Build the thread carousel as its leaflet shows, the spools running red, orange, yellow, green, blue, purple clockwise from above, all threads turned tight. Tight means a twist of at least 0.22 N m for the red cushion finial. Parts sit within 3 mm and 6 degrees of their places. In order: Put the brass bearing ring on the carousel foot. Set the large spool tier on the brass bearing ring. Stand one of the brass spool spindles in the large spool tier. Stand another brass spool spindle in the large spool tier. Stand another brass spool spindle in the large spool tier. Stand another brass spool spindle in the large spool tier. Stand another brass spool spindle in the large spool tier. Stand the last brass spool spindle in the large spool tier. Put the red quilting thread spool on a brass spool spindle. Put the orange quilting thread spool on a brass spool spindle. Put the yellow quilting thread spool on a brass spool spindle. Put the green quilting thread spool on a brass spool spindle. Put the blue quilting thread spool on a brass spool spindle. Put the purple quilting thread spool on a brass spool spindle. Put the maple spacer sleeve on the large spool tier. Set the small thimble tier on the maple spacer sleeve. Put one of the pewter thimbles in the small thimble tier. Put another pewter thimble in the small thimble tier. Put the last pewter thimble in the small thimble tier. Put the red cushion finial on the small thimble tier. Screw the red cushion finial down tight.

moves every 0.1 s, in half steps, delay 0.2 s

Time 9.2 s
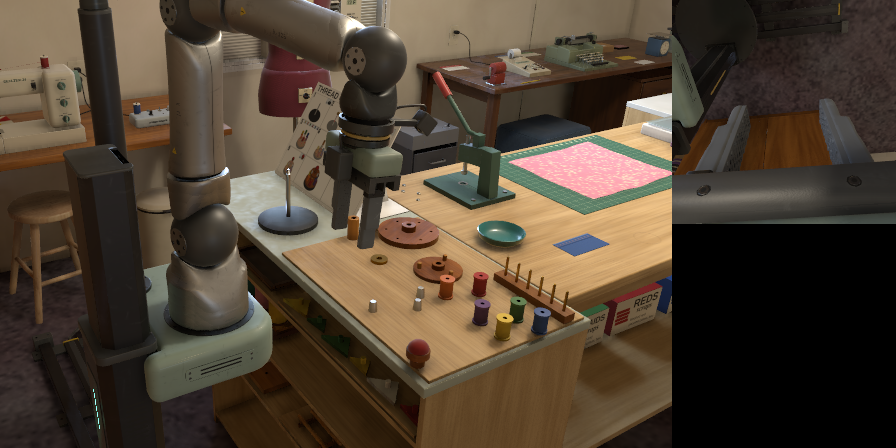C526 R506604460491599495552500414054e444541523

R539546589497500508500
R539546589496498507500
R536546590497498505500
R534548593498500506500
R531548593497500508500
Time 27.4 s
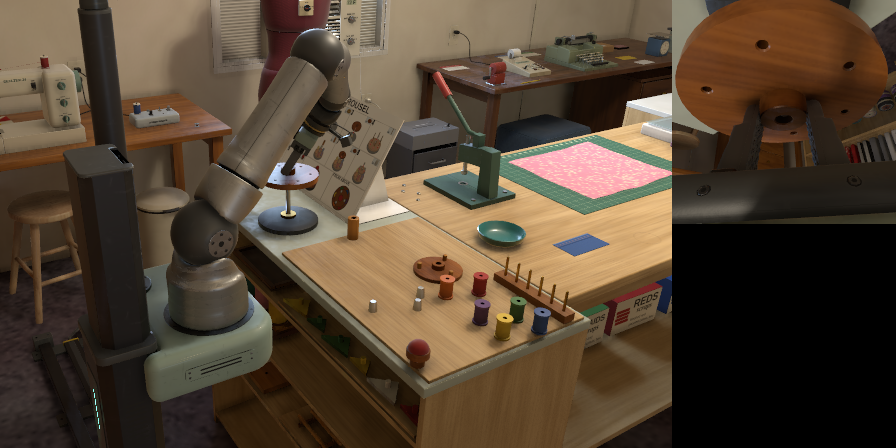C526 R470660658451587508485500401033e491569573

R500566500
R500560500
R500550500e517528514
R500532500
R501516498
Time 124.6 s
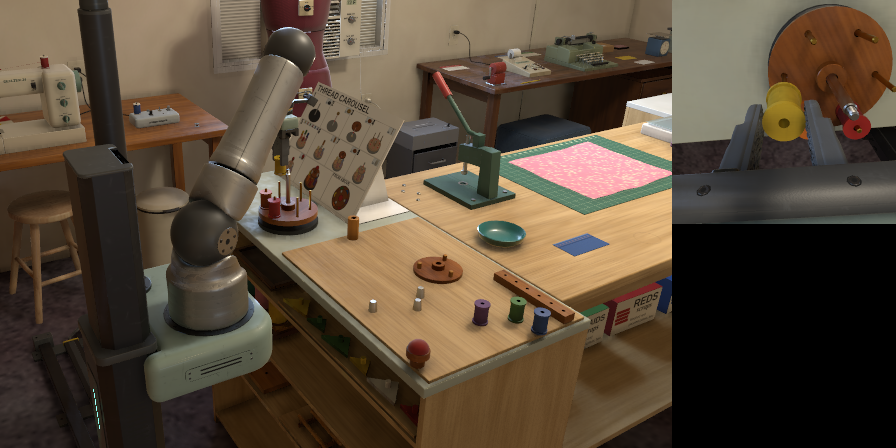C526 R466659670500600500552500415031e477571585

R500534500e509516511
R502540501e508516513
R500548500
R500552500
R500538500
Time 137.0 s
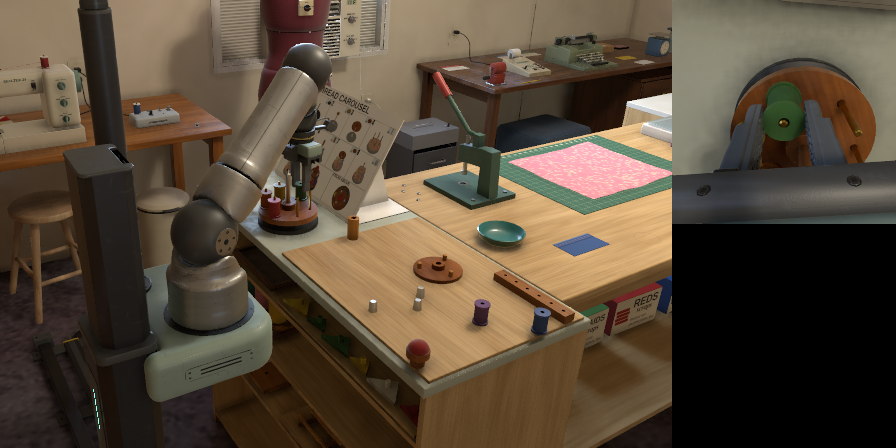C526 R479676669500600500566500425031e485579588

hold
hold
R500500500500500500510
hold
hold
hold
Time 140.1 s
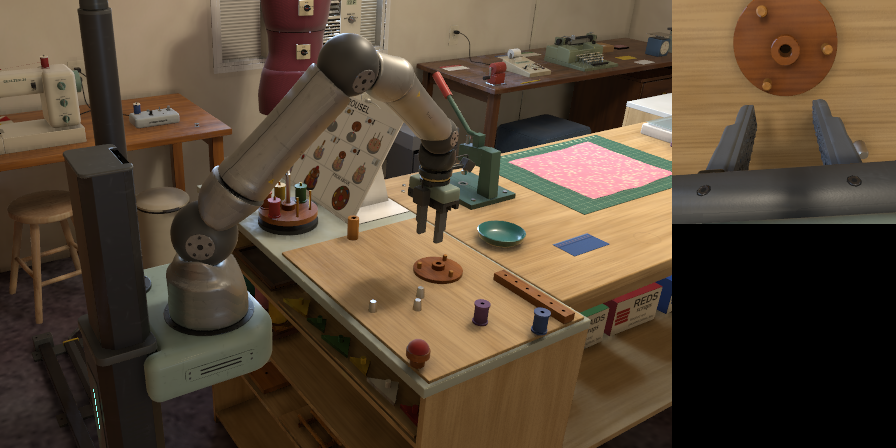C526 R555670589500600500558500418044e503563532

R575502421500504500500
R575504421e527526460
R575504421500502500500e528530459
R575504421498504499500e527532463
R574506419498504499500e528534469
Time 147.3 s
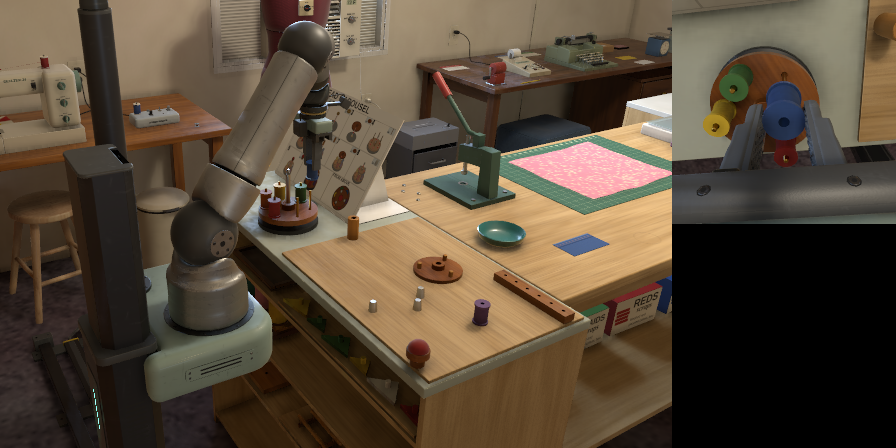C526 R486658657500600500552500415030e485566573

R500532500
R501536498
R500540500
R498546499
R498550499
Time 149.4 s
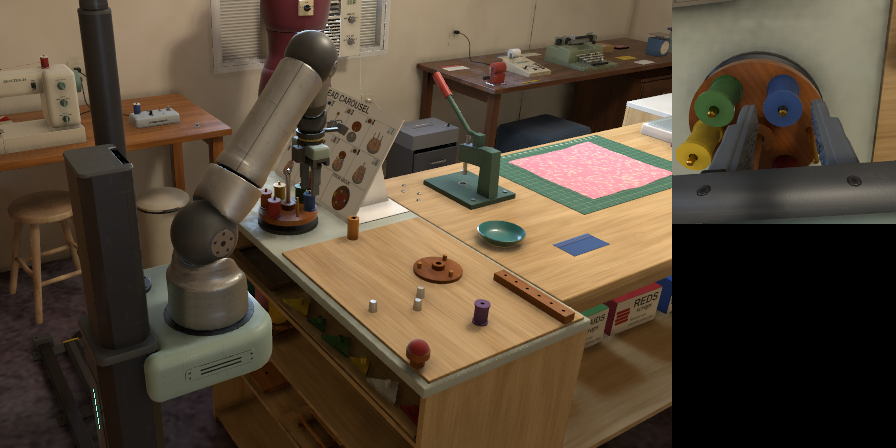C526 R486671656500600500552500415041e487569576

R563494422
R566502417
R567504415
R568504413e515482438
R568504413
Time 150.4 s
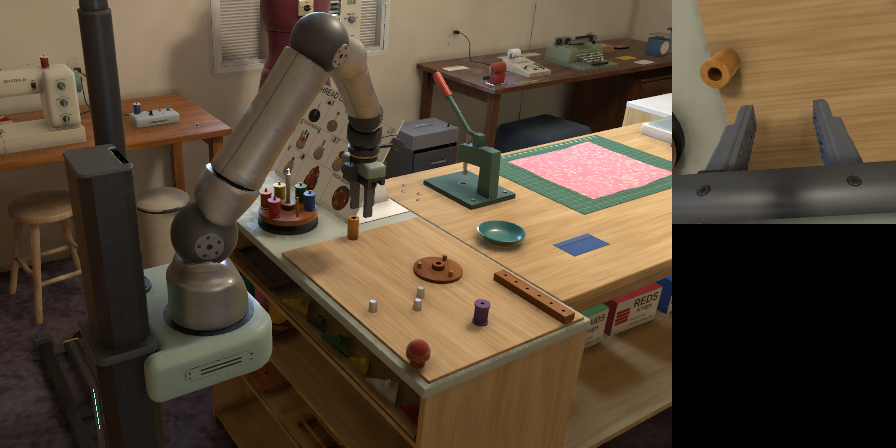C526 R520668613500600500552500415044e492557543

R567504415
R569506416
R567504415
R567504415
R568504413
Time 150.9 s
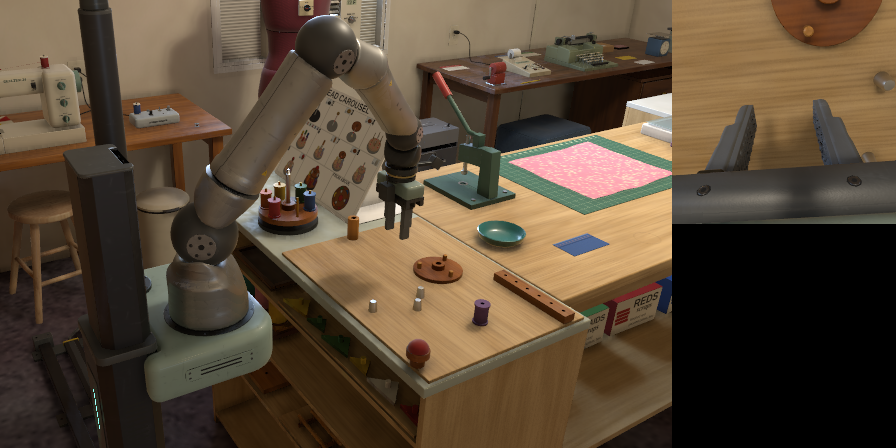C526 R537669592500600500552500415044e495556532

R567506415e520514453
R567506415
R567506415
R567506415
R565510418
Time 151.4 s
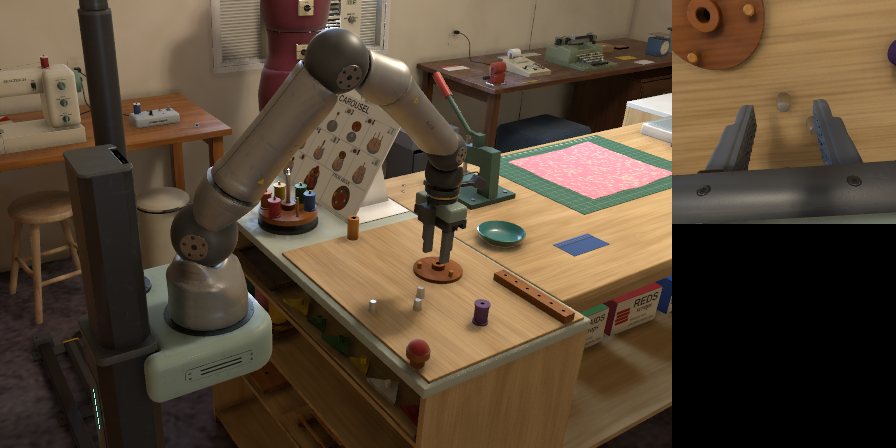C526 R555671568500600500552500415044e499559520

R557516430
R545518444
R531520461
R517522478
R509518490e512514489
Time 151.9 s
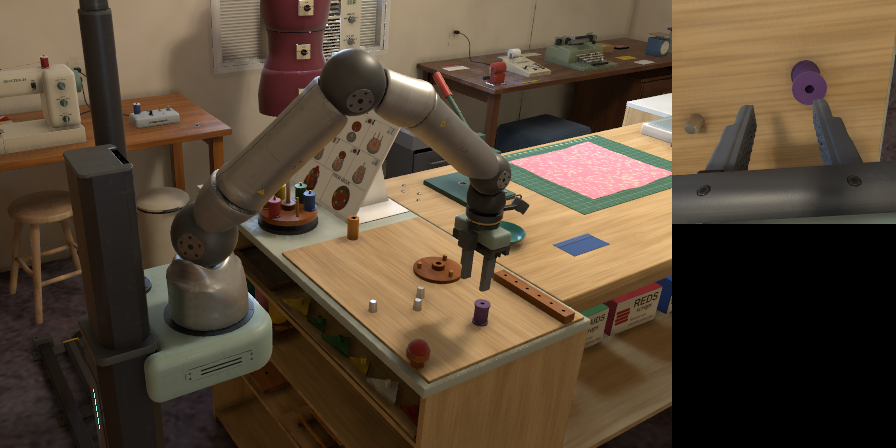C526 R572674548500600500552500415044e505565511

R503512495
R500506500500500500500
hold
hold
hold
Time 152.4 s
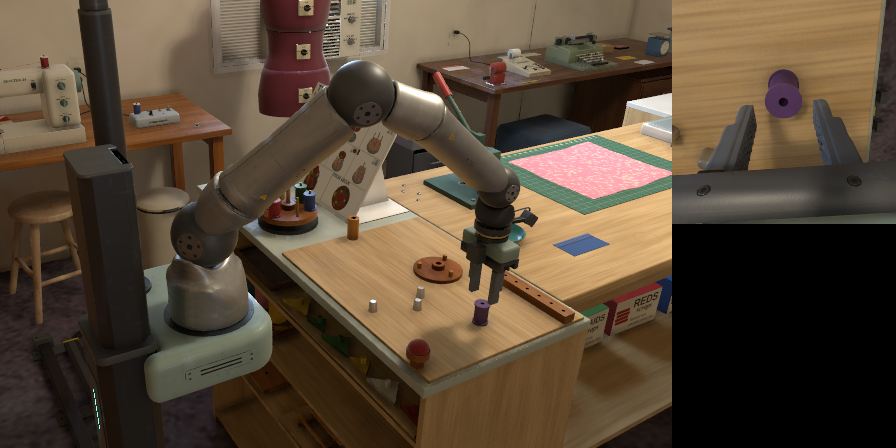C526 R574678544500600500552500415044e508568509

R500518500
R501534498
R503534499
R503524499
R500514500
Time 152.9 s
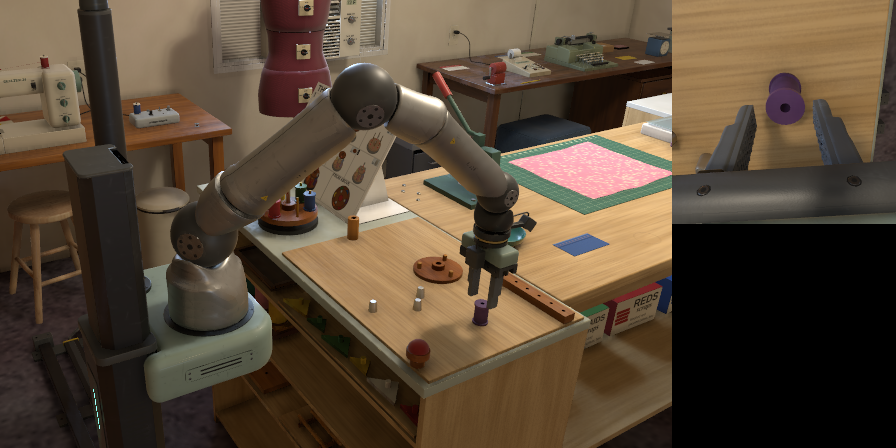C526 R574682544500600500552500415044e510570509

R500508500
R500504500
hold
hold
R500500500500500500460
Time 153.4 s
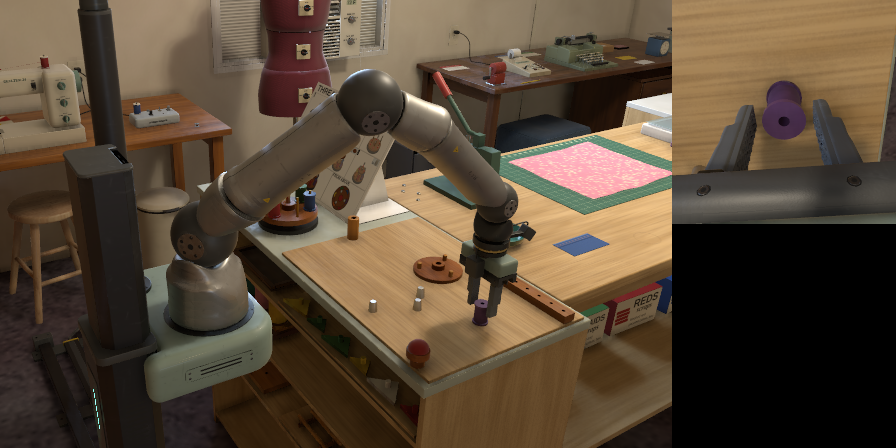C526 R575686544500600500552500415044e512572509

R500500500500500500460
R500500500500500500469
hold
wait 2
R496480507
R487462515
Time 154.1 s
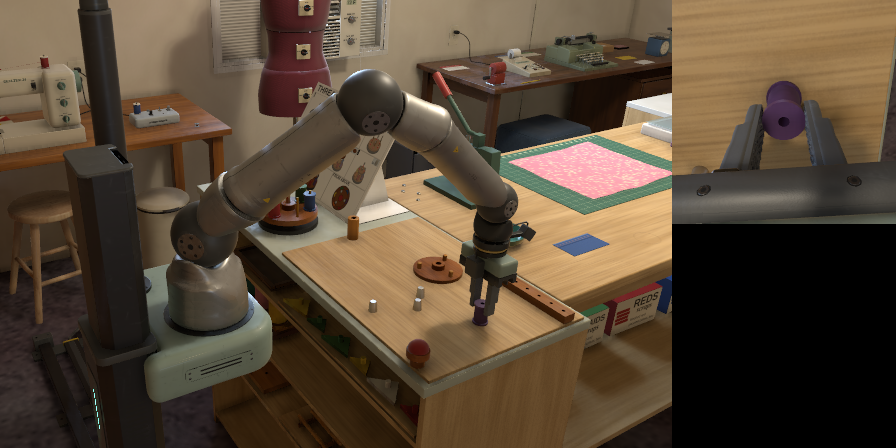C526 R575686544500600500552500415030e512572510

R465456537
R446460558
R433466571
R430472576e466468533
R429476577e469472532
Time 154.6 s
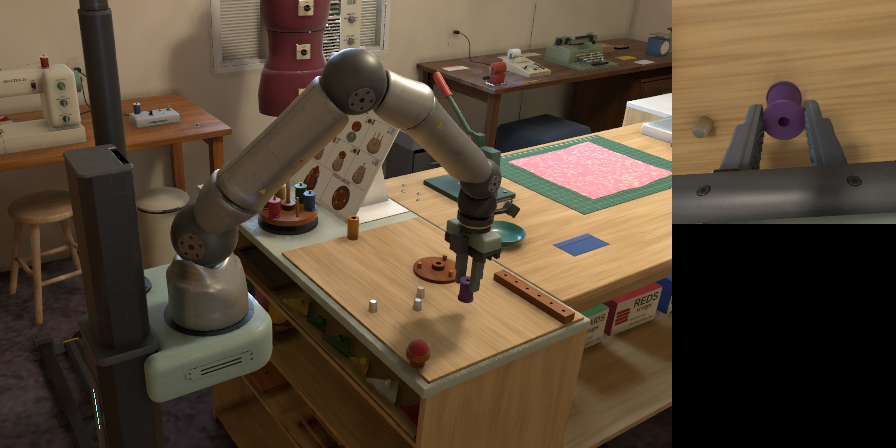C526 R566676554500600500552500415030e505565513

R429478577e469474535
R427478579e468476536
R427478579e469480535
R427480579
R427480579
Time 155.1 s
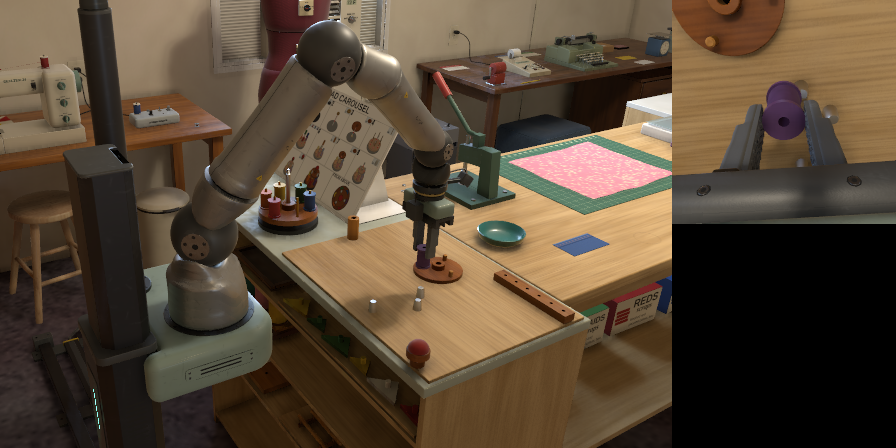C526 R546670575500600500552500415030e496557523

R427478579
R429478577
R429480577
R427480579
R427478579e488498533
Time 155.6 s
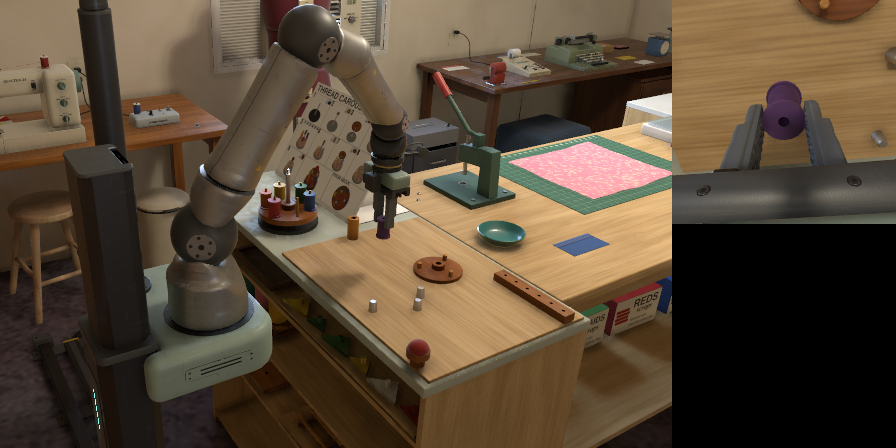C526 R526664597500600500552500415030e488552534

R429478577e490502532
R429480577e491504538
R427480579e492506540
R427478579
R427480579
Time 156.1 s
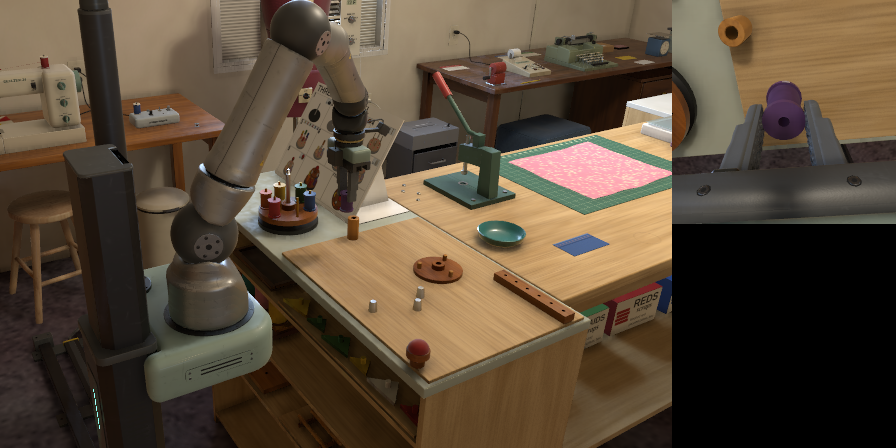C526 R506658619500600500552500415030e484552543

R430482576
R434484573
R444488561
R456494547
R469500532
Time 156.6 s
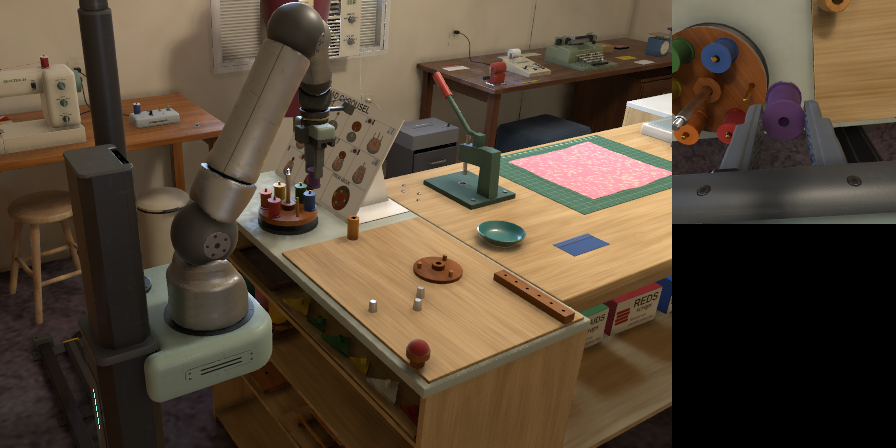C526 R487653640500600500552500415030e481555557

R480504523
R489506512e508508510
R498506503
hold
hold
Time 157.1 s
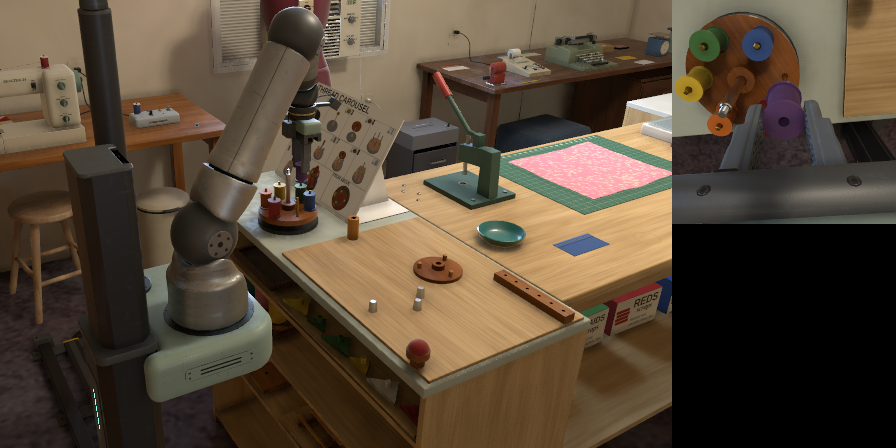C526 R480653646500600500552500415030e481558563

hold
R492518494
R484534492
R487536494
R493532496
R498530499
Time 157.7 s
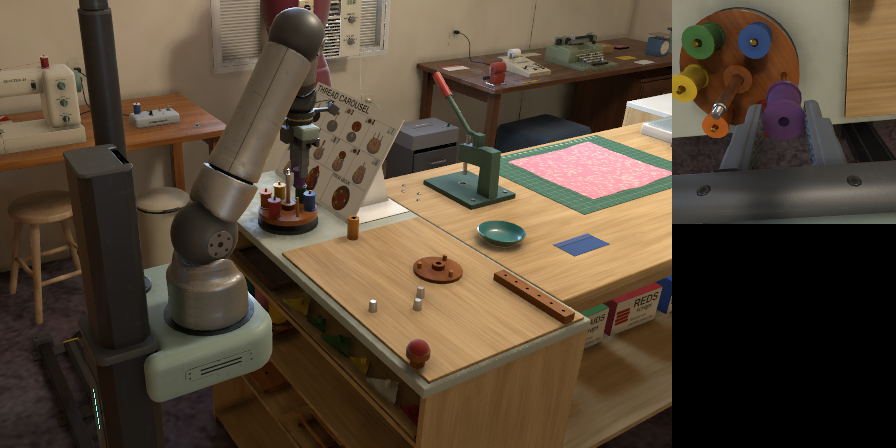C526 R478658645500600500552500415030e481559565

R500530500
R500534500
R498542499
R500548500
R500550500
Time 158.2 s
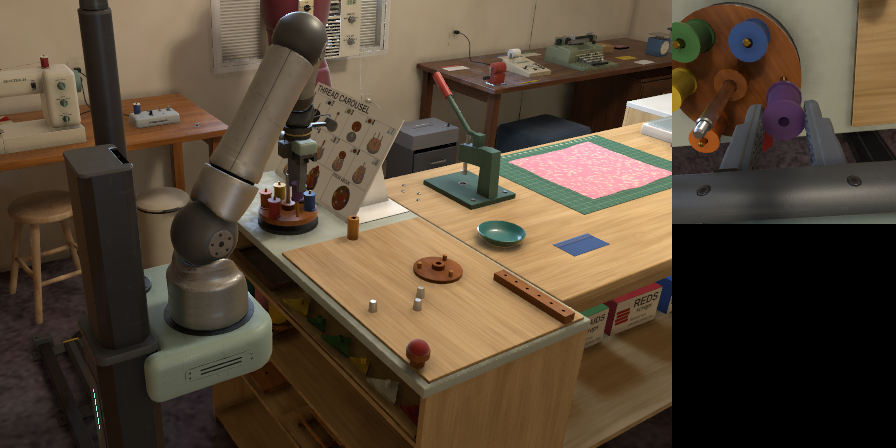C526 R478667645500600500552500415030e483562568

R500538500
R500520500
hold
R500502500
hold
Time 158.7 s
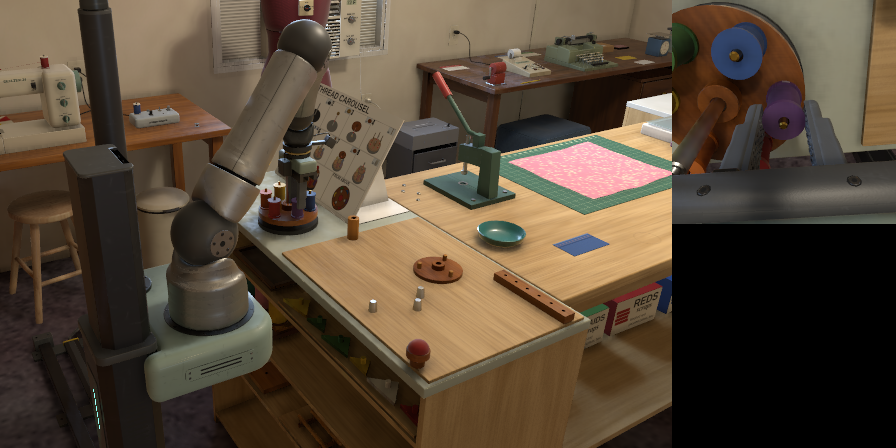C526 R478677645500600500552500415030e484565572

hold
R500500500500500500511
hold
hold
hold
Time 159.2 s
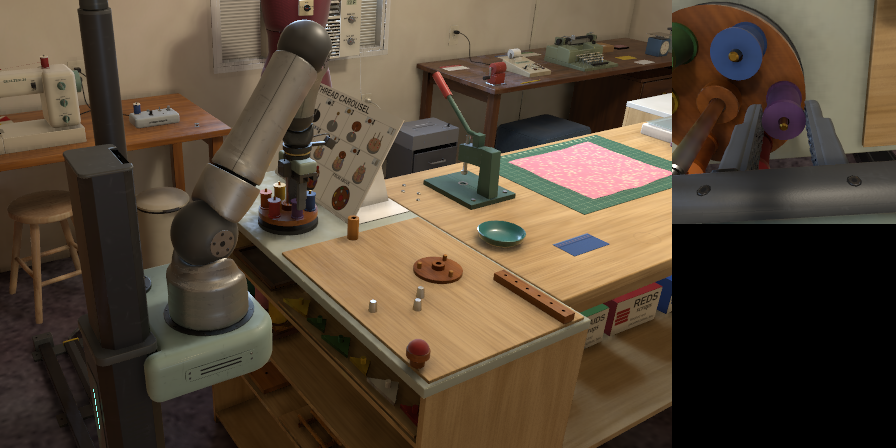C526 R478677645500600500552500415041e484565572

R500496500
R500478500
R501460498e499488480
R509452497
R524456492
R549476485
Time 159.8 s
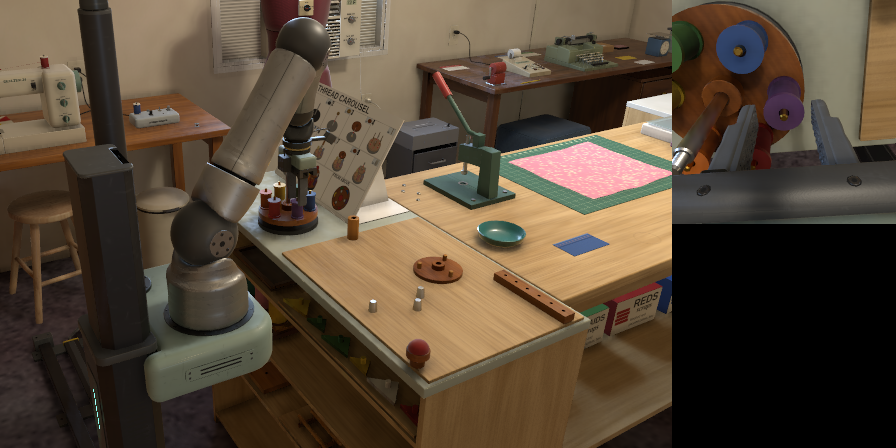C526 R478673645500600500552500415041e484563570

R572494479
R587504474
R589508471
R587510472
R580512474
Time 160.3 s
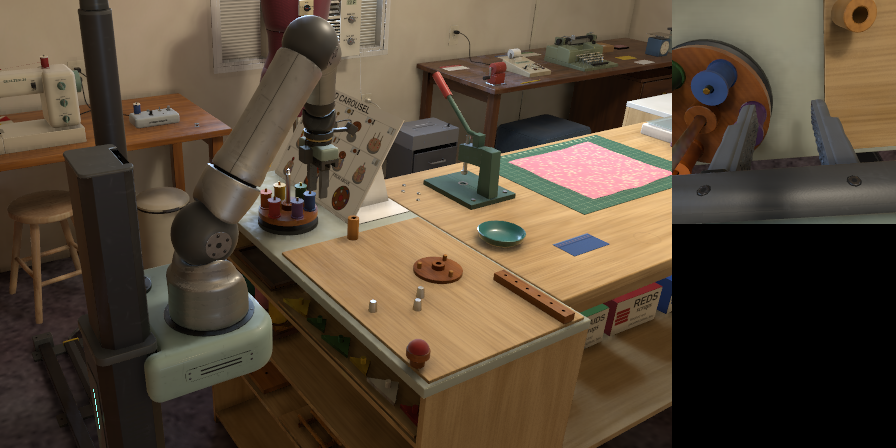C526 R493667640500600500552500415041e488562563

R560518483
R539524488e527516496
R522526493
R509522497
R502514501
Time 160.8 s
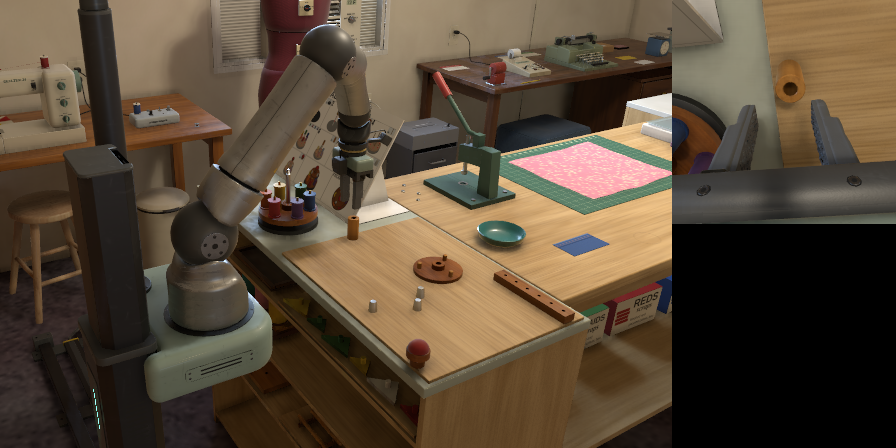C526 R511671634500600500552500415041e496565559

R500508500
hold
hold
hold
R500516500
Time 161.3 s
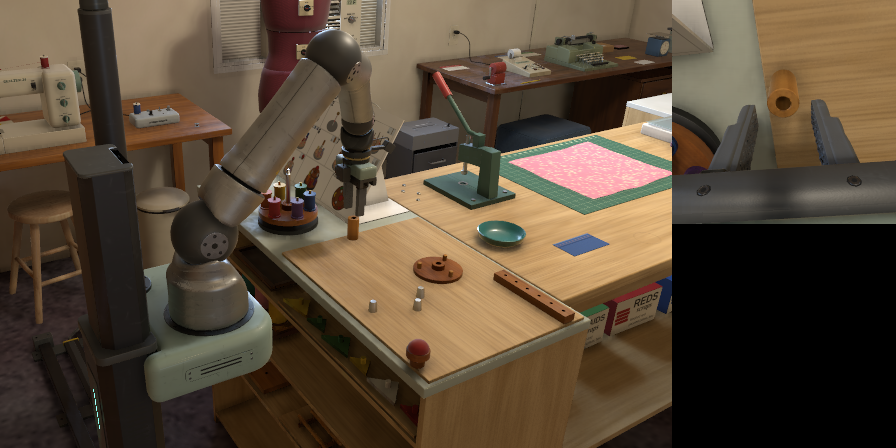C526 R513675634500600500552500415041e498566560

R499532502
R499536502
R500530500
R500522500
R500516500
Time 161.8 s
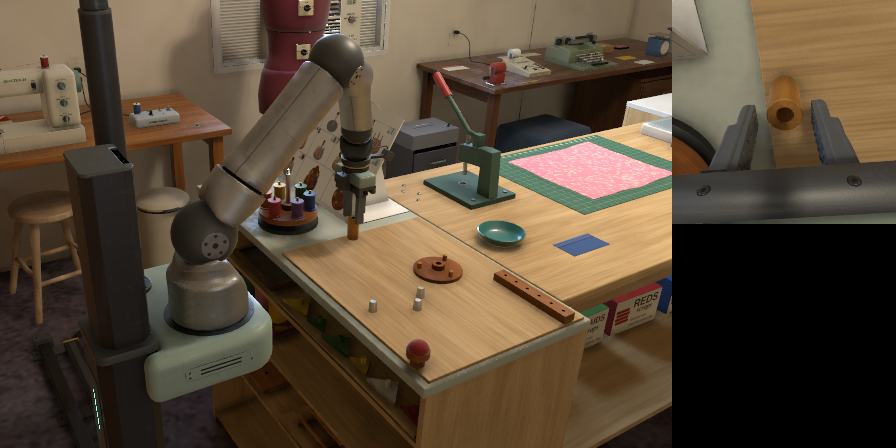C526 R513682634500600500552500415041e499569562

R500510500
R500506500
hold
hold
R500500500500500500460
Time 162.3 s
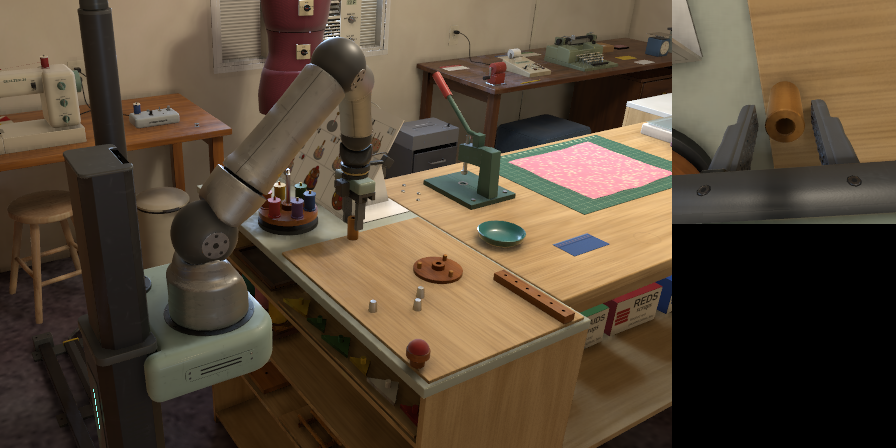C526 R513684634500600500552500415041e500570563

hold
hold
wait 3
R496476502
R487450508
R465432520
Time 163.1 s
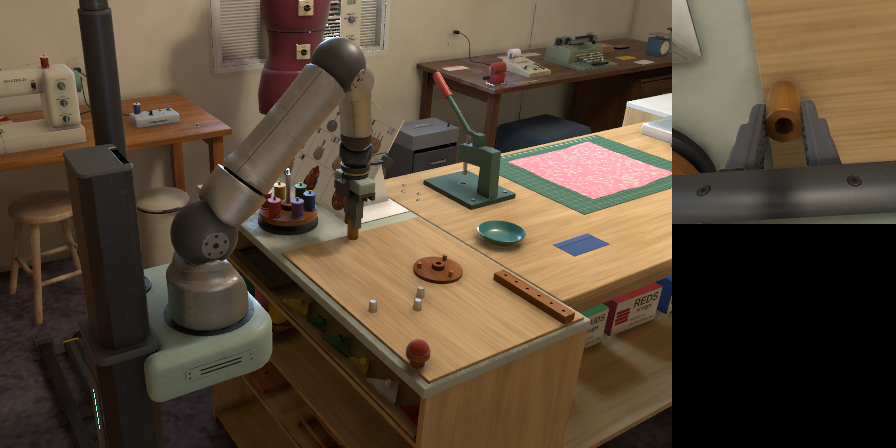C526 R512684634500600500552500415025e499570563

R443428531e465474498
R428428538e463476504
R423432542e462480510
R422434544
R422434544
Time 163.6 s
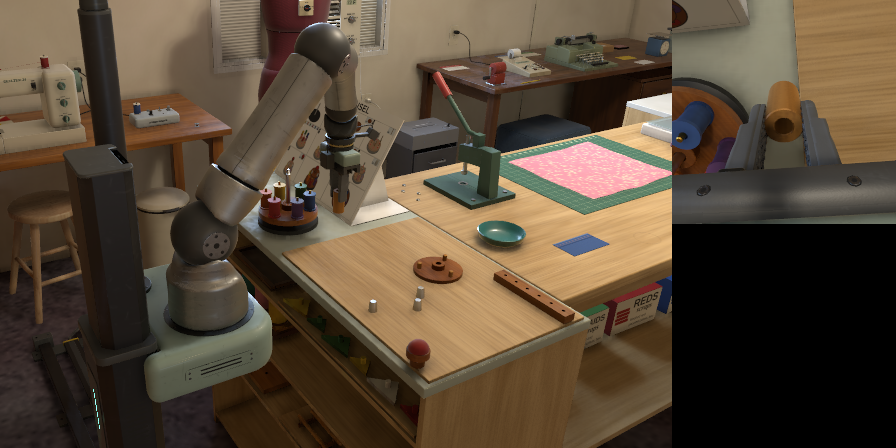C526 R501667640500600500552500415025e492564562

R423434542
R426440542
R435452536
R447466529
R465486520
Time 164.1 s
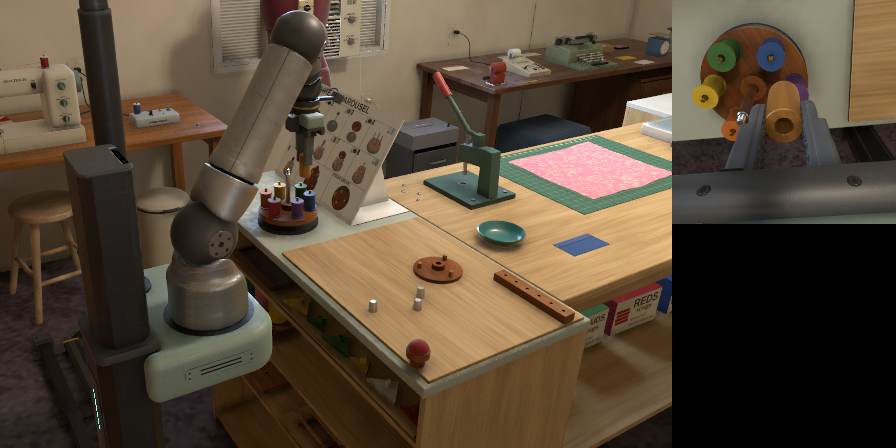C526 R480649652500600500552500415025e481560567

R479502513
R491510506
R496508502
hold
R500502500
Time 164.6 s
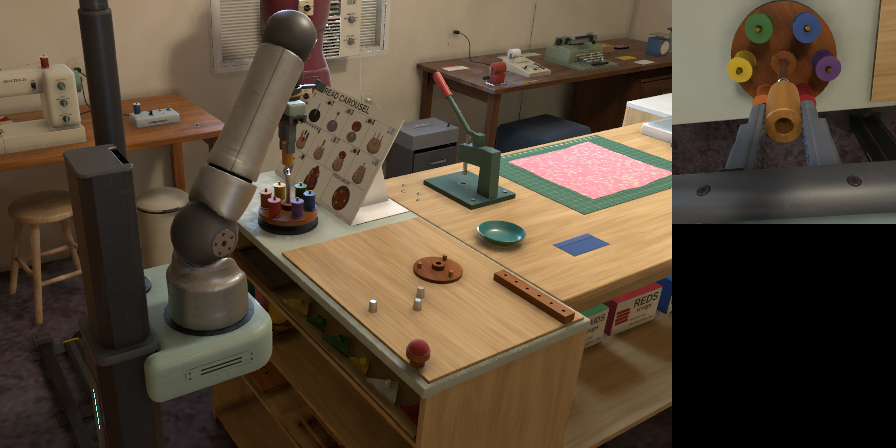C526 R471646657500600500552500415025e477561571

hold
hold
R503512499
R503522499
R500528500
R500528500e512510508
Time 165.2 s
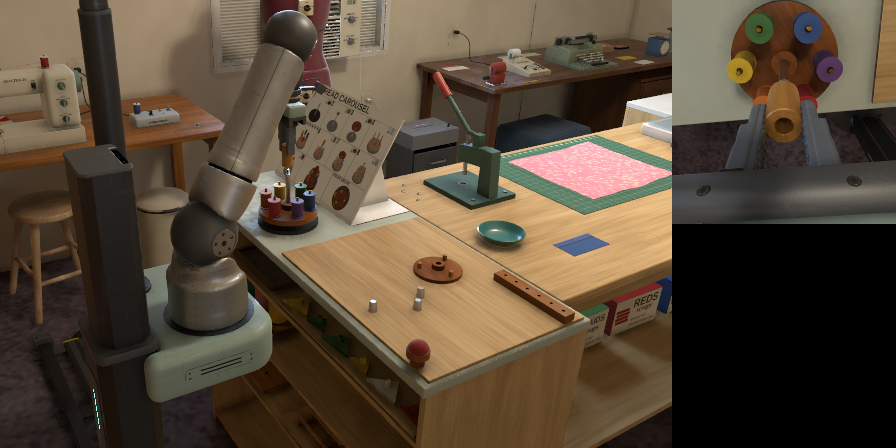C526 R471647657500600500552500415025e478561571

R500534500
R502542501
R499552502
R500562500
R500562500
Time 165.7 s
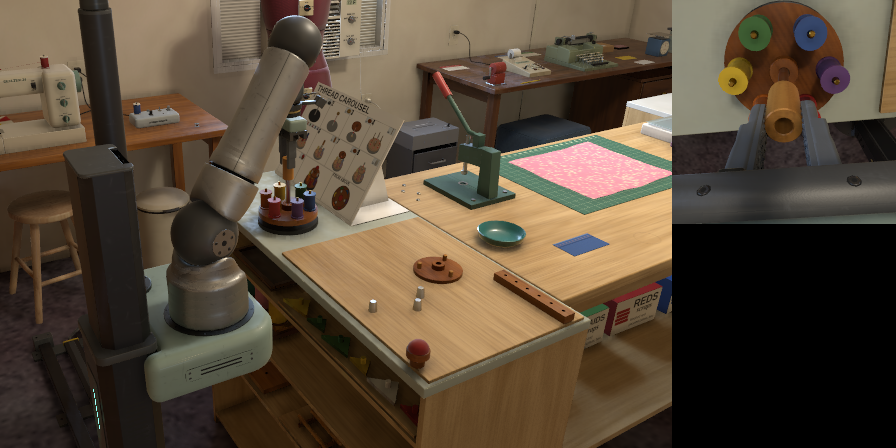C526 R471657657500600500552500415025e480564574

R500554500
R500534500
R500518500
hold
hold
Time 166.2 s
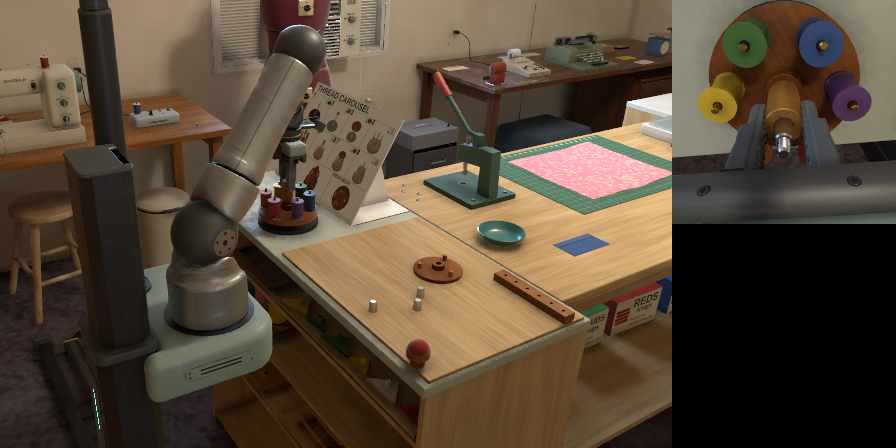C526 R471671657500600500552500415025e482568579

hold
R500500500500500500512
hold
hold
hold
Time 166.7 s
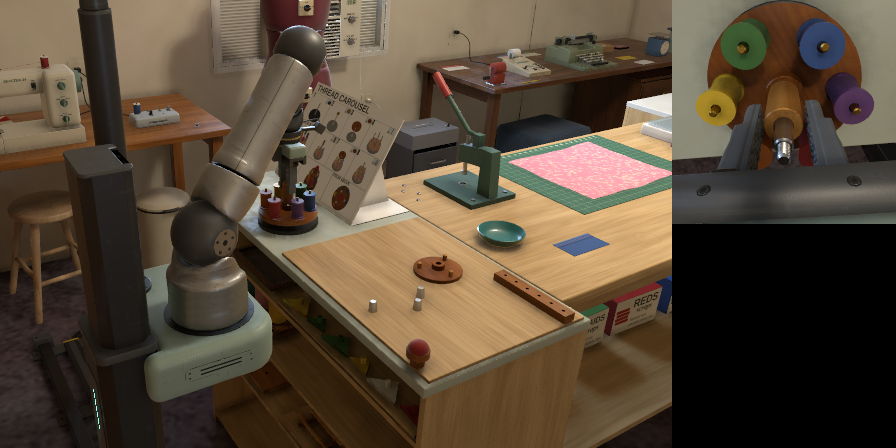C526 R471672657500600500552500415037e482569579

R500488500
R500466500
R501440498e496480478
R500418500e493474471
R509416494e491474467
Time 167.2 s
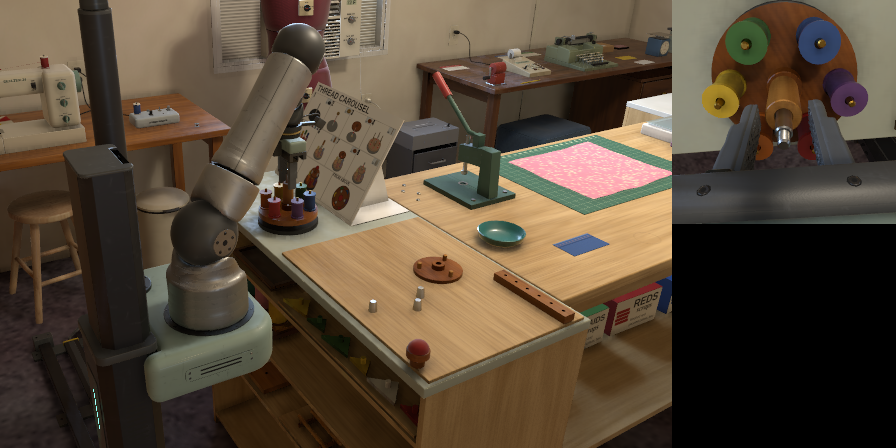C526 R471667657500600500552500415037e481567578

R521430483e496474463
R545458470500500500505
R566488455
R579510444
R581522441
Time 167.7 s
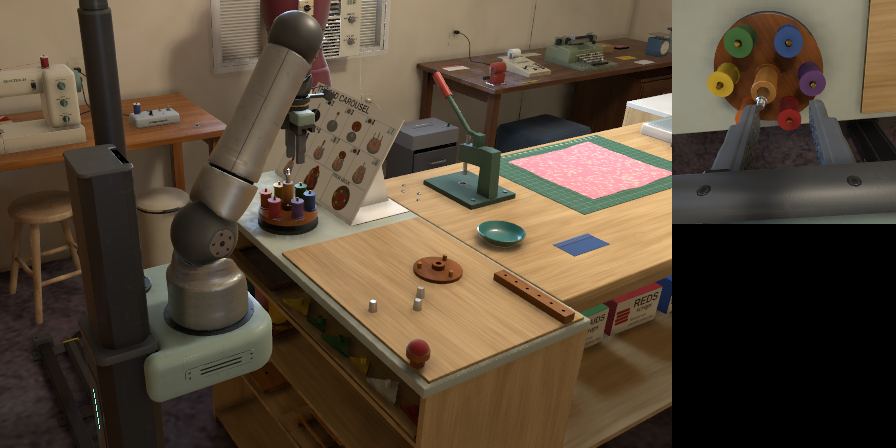C526 R478650652500600501552500415042e480560568

R581528441
R581530444
R582528442e531504465
R582528442
R582528442
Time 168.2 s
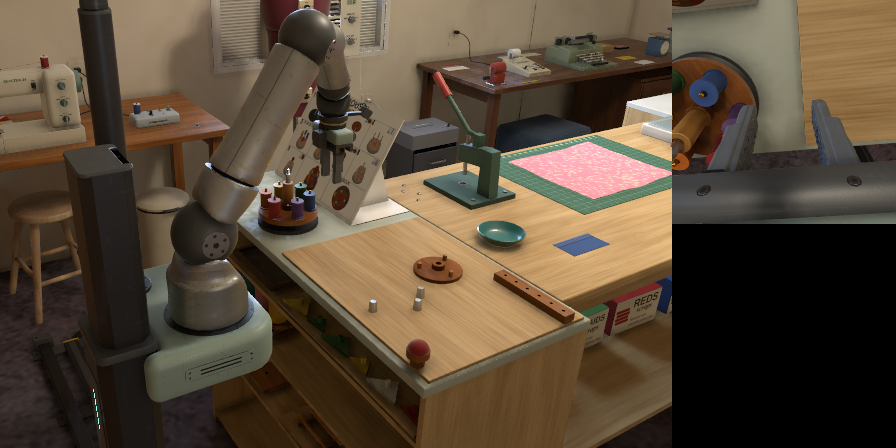C526 R503657635500600500552500415042e488558555

R580528443
R581530441
R582530442
R582528442e537516470
R582526442e538520468
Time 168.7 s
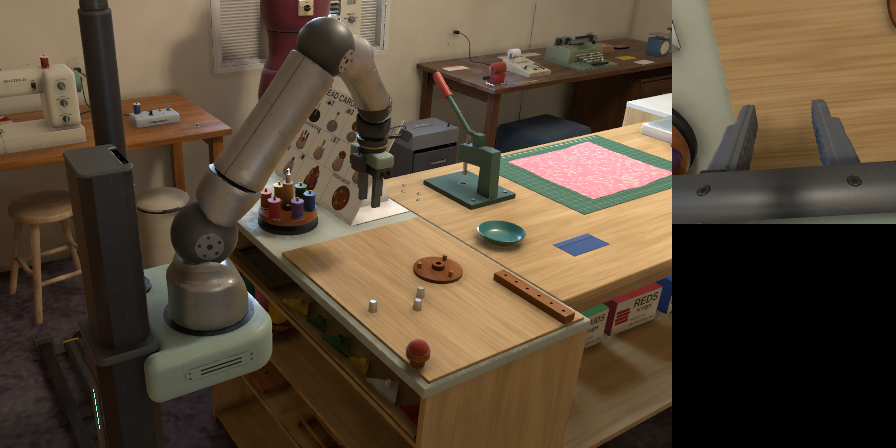C526 R526665619500600500552501415042e496560547

R582530442
R581530444
R577532446
R575534447
R563534456
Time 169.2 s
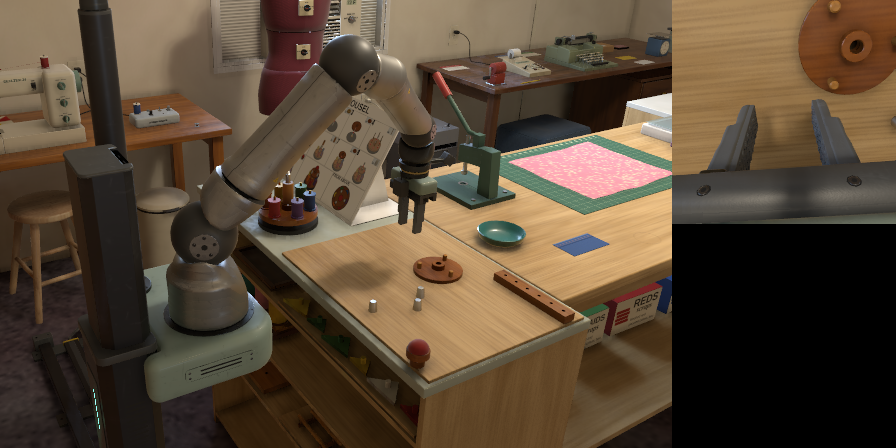C526 R546672604500600500552500415042e504565540

R547532466
R532528478
R518524488
R506518494
R501510498
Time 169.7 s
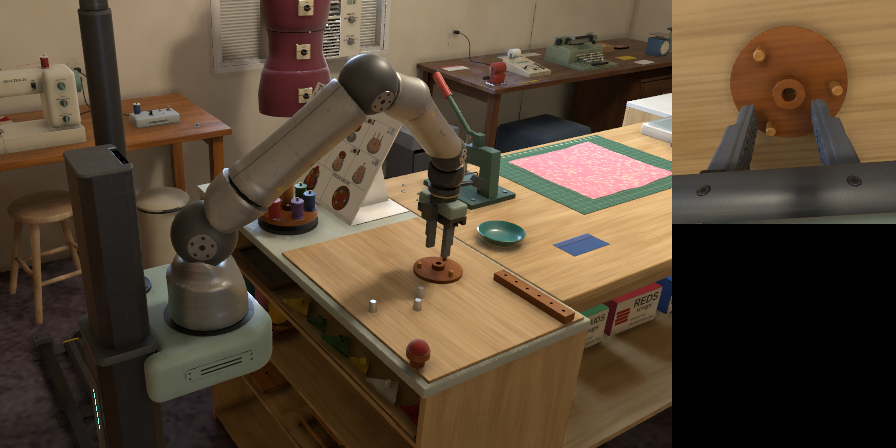C526 R559681595500600500552500415042e512572536

R500506500
hold
hold
hold
R500516500e511510498
R500530500
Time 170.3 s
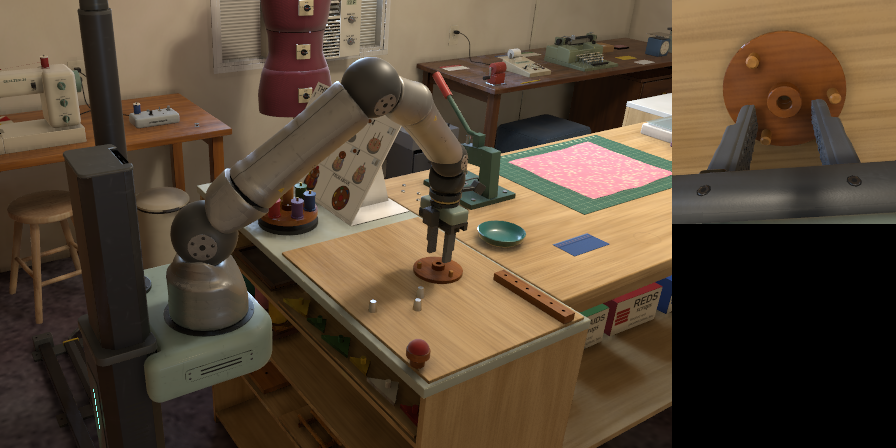C526 R560683595500600500552500415042e513573536

R502530501
R502522501
R500514500
R500508500
hold
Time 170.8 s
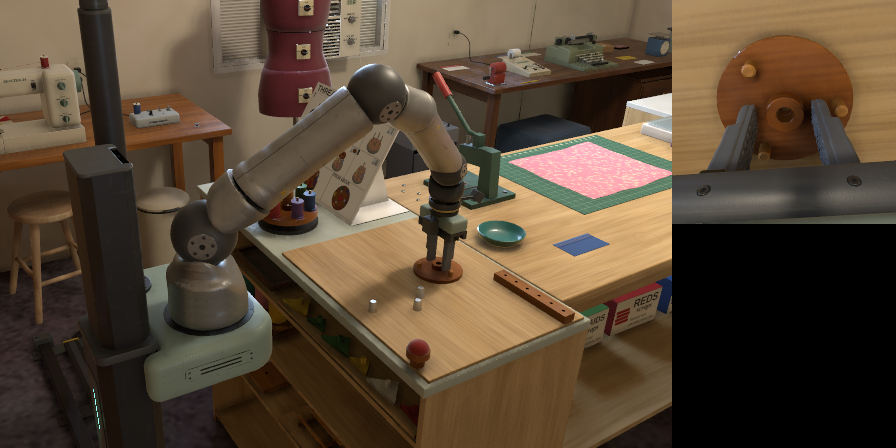C526 R560689595500600500552500415042e516576537

hold
R500500500500500500460
R500500500500500500460
R500500500500500500462
hold
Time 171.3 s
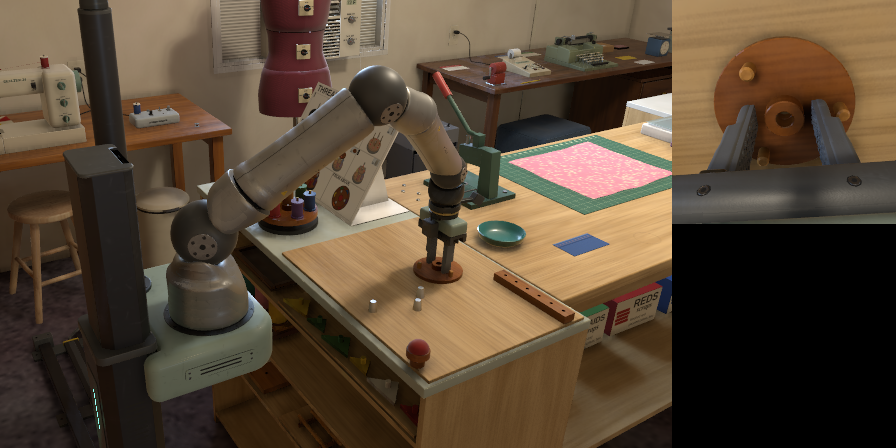C526 R560690595500600500552500415038e516577537

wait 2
R492480504
R483458510
R460448526
R439448543500502500500
R425452553
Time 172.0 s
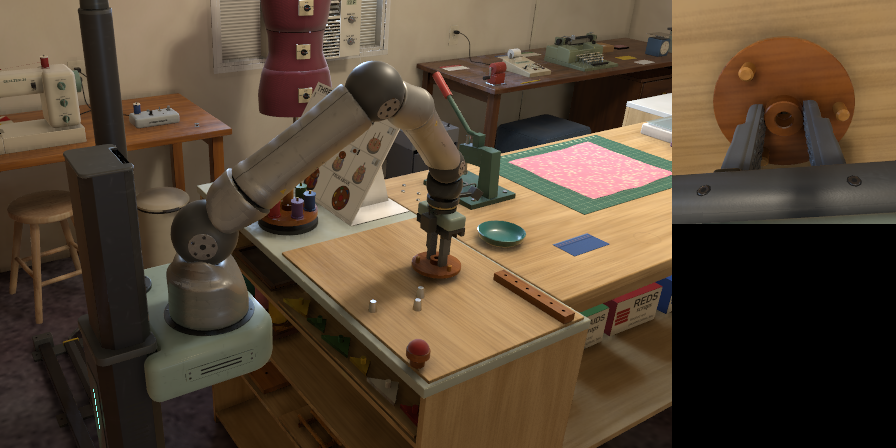C526 R558686596500600500552500415029e514574537

R420456557499502502500e463470523
R418460558499502502500e464476524
R416462559500502500500e460476526
R416462559500502500500e462478528
R416464559
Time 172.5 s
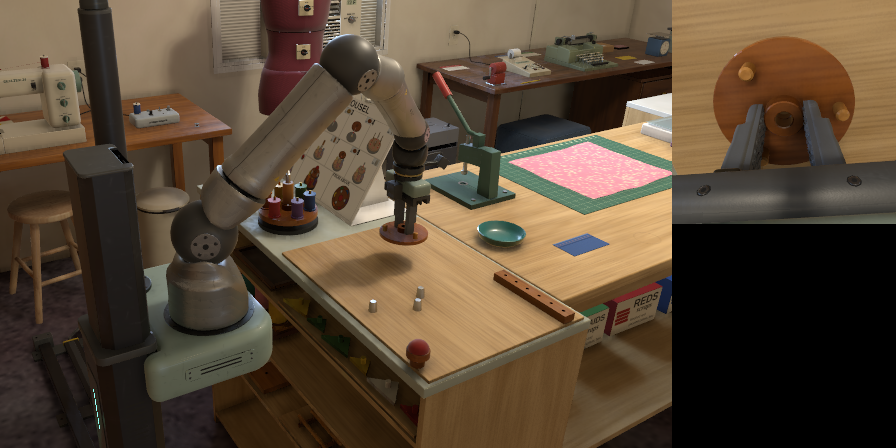C526 R539673610500600500551500414029e503564543

R416464559500502500500
R416462559500502500500
R416462559
R418464558502502501500
R418464558
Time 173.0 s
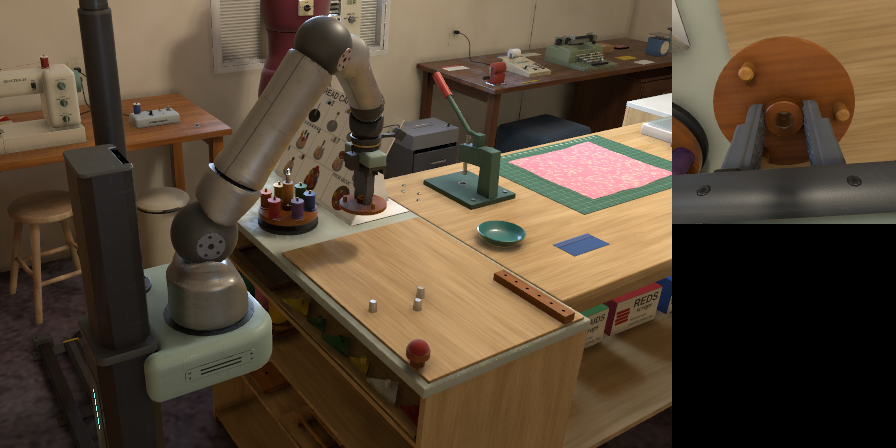C526 R513662628500600500549500413029e490558553

R416462559500502500500e477500530
R416464559
R418466558500502500500
R418470558
R421478556
